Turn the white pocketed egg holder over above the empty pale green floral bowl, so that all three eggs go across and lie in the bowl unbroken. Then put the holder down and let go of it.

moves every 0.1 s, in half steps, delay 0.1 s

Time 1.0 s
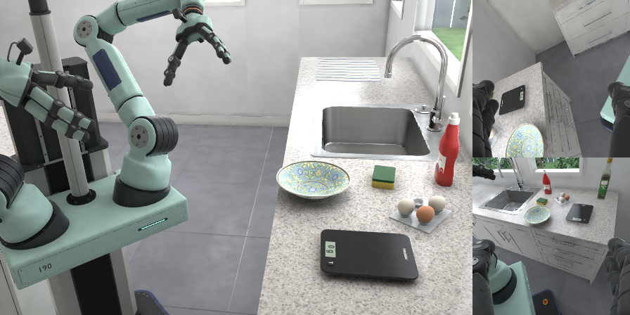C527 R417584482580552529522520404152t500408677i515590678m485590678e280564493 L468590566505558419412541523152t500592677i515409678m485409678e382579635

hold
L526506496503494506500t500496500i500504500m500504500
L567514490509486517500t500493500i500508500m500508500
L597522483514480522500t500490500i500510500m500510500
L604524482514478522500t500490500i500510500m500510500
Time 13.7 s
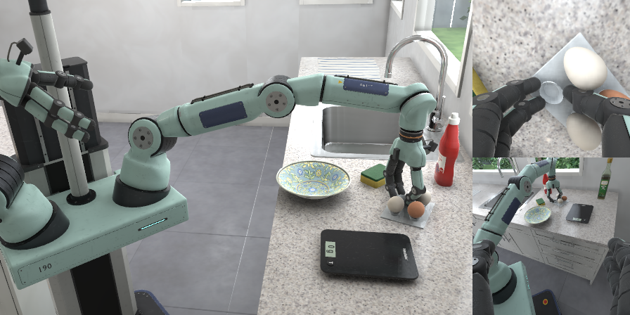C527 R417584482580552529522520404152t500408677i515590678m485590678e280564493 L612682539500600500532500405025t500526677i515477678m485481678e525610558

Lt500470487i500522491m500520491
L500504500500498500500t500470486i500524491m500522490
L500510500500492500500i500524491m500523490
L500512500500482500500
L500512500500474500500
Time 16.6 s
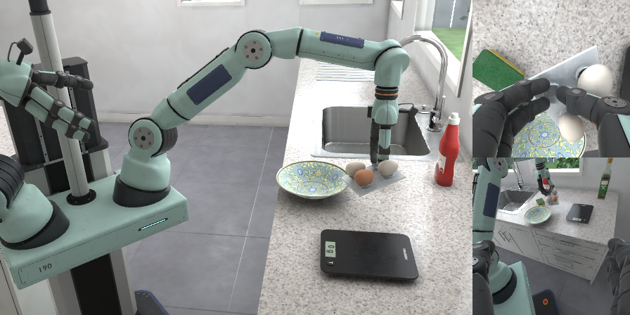C527 R417584482580552529522520404152t500408677i515590678m485590678e280564493 L593657548496599488474488404007t500518675i515489674m485487676e509579574

L451500510494560499500
L448500506494560499500
L446500506494558499500
L444502505496558499500
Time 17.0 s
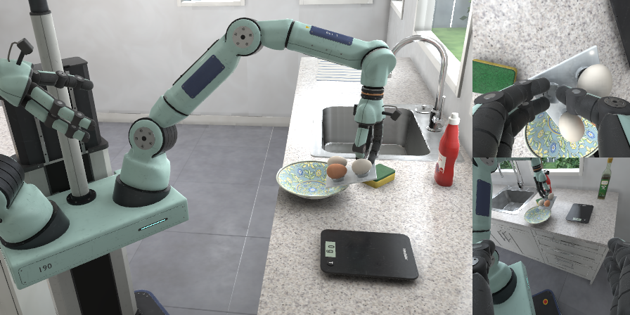C527 R417584482580552529522520404152t500408677i515590678m485590678e280564493 L582657550493599487435486426007t500518675i515489674m485487676e502572579

L442504503496558499500
L442504503496556499500
L440502503494554499500
L438502504494554499500
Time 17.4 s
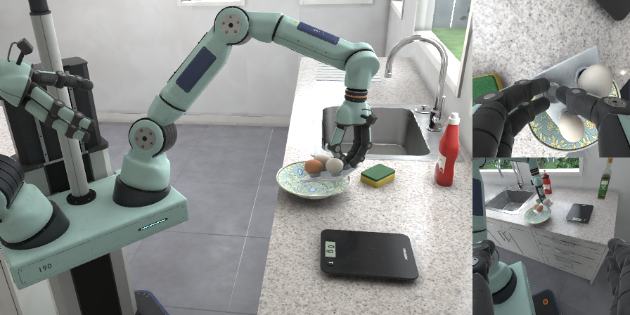C527 R417584482580552529522520404152t500408677i515590678m485590678e280564493 L571658551491599488412486455007t500518675i515489674m485487676e496567582

L438502504496554499500
L438504504495550497500
L442502503495546497500
L450502504496540499500
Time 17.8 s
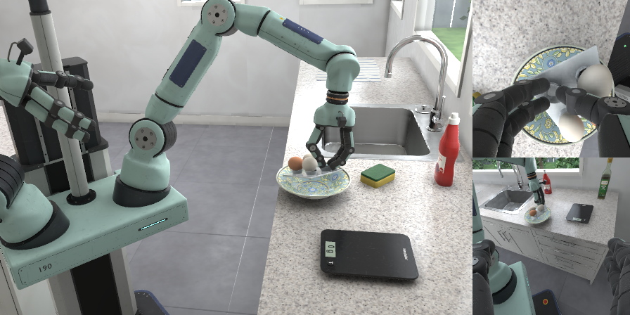C527 R417584482580552529522520404152t500408677i515590678m485590678e280564493 L558660551489599488401489493007t500518675i515489674m485487676e488561587

L466500503496526501500
L482500501498514502500
L492500501500506502500
hold
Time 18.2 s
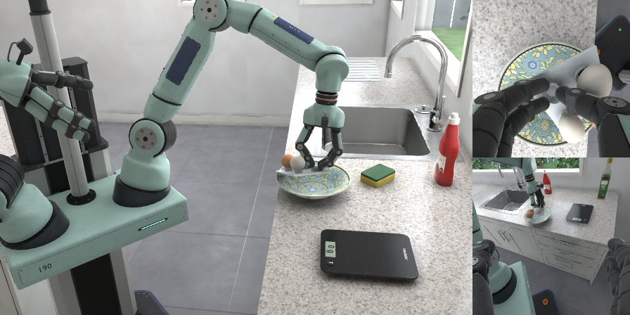C527 R417584482580552529522520404152t500408677i515590678m485590678e280564493 L552660552488599488401489511007t500517675i515489674m485487676e483558589

hold
hold
R513508508506500501500 L500500500
R529518518512500500500
R549530529518498501500
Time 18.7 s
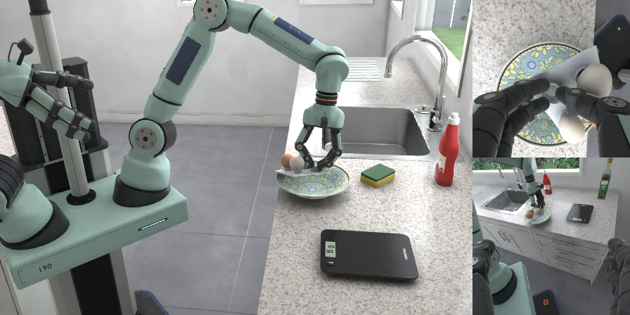C527 R419585483580552531522523405152t500408677i515590678m485590678e282563492 L552660552488599488401489511007t500517675i515489674m485487676e483558589

R560540537525498502500
R571546544529498502500
R578550547531498501500
R580550548531498501500
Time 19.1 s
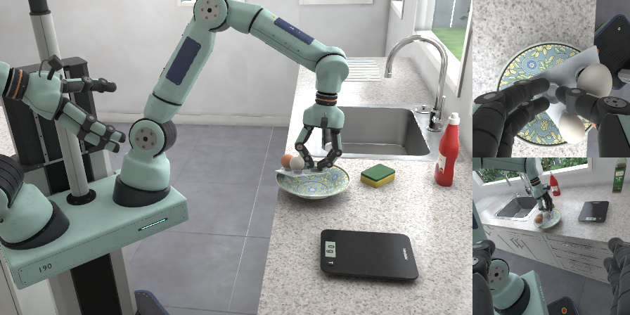C527 R433593491578546541523540411152t500408677i515590678m485590678e296556488 L552660552488599488401489510007t500517675i515489674m485487676e483558589

R578548549531498501500
R579548551533500501500 L500496502500500498500
R581548550533500501500 L502494502500498498500
R581546550533498501500 L505494503498494498500
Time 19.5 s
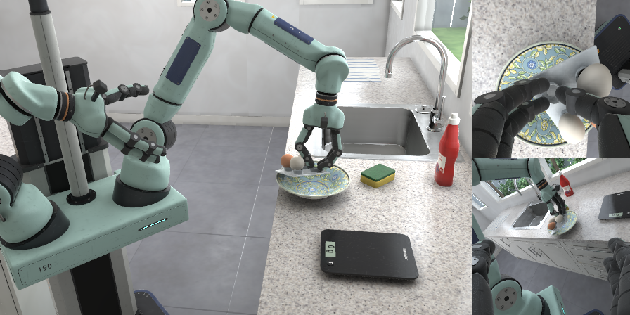C527 R448602501577539551523557421152t500408677i515590678m485590678e312550486 L552660552488599488401489510007t500517675i515489674m485487676e483558589

R581544550533498501500 L505496505498492500500
R581544552533500501500 L507496507498488498500
R581542552533500501500e639498519 L509494507498486498500
R583540554533498501500 L509494507500484498500
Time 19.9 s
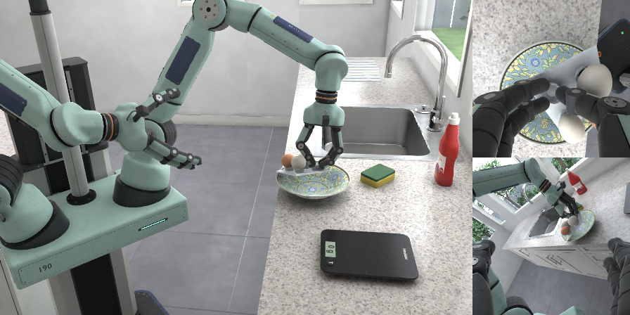C527 R467613513575526561523576440152t500408677i515590678m485590678e347545489 L553659553491599486400491503007t500517675i515489674m485487676e481557589

R584540558533498501500 L509496509499484496500
R584538558533500501500 L510496511497484496500
R584536558533500501500 L510498511497482496500
R586534560535500501500 L511500508497482496500
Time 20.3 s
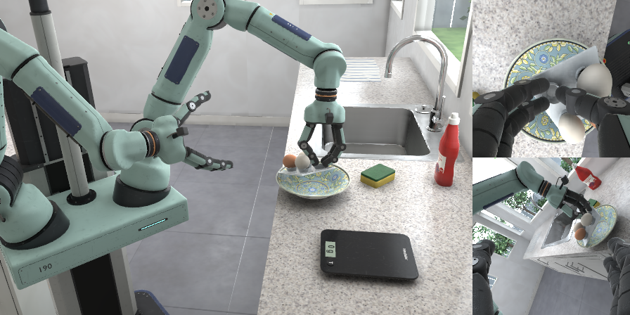C527 R483620524574514566522587457152t500408677i515590678m485590678e369549491 L555659555494599484400493493007t500517675i515489674m485487676e480557590

R586532560535498501500 L511502508497482496500
R584530560533498501500e609558524 L507500509497484496500
R582528562533500501500e602562529 L505500507497486496500
R583524566535500503500e595566528 L505500507498486498500
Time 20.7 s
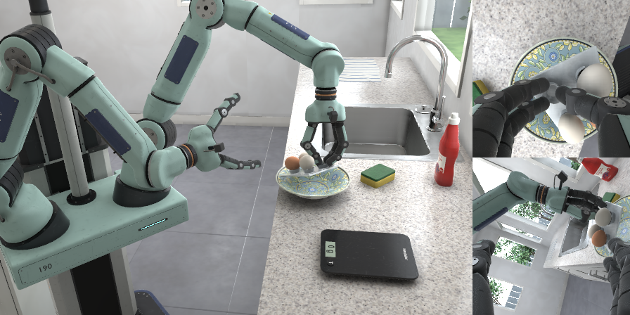C527 R504628538572497569521596482152t500408677i515590678m485590678e399563496 L558659557500598481402496479007t500517675i515489674m485487676e479556591

R585522564535500503500e589570527 L505502505500488498500
R582522560531500501500e579572528 L505500503500492498500
R576518559529500502500e569570530
R567514554520500501500e554560532 L500498502500498500500
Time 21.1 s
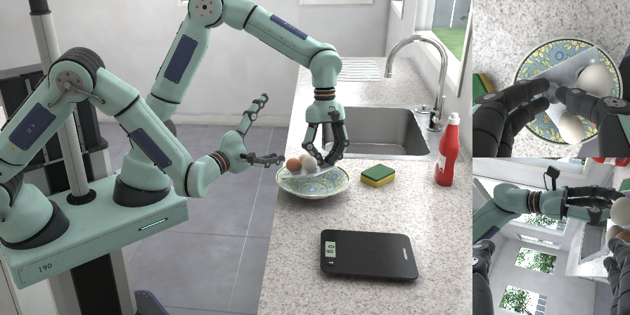C527 R519632550572484568519598502152t500408677i515590678m485590678e413575500 L559660558503598481404497472007t500517675i515489674m485487677e478556591

R560510547510500500500e540546534
R553508540
R544506536
R537504529
